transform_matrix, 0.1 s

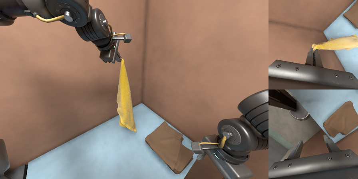R 350 -182 1228, 0 0 -100, 90 44 0, 71. L 585 246 1522, 77 1 -64, -64 -1 -77, 4. Base. Head 17 32. Camera 136 27 1646, 81 25 -52, 30 -96 0
right matrix: -0.440 0.898 0.000 0.350 0.898 0.440 -0.002 -0.182 -0.002 -0.001 -1.000 1.228; gripper: 0.071
left matrix: 0.013 -0.636 0.771 0.585 -1.000 -0.009 0.009 0.246 0.001 -0.772 -0.636 1.522; gripper: 0.004
base: 0.000 0.000 0.000
head: 0.300 0.551

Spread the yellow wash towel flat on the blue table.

right matrix: -0.440 0.898 0.000 0.349 0.898 0.440 -0.002 -0.182 -0.001 -0.001 -1.000 1.228
left matrix: 0.013 -0.636 0.772 0.585 -1.000 -0.009 0.009 0.246 0.001 -0.772 -0.636 1.523; gripper: 0.006
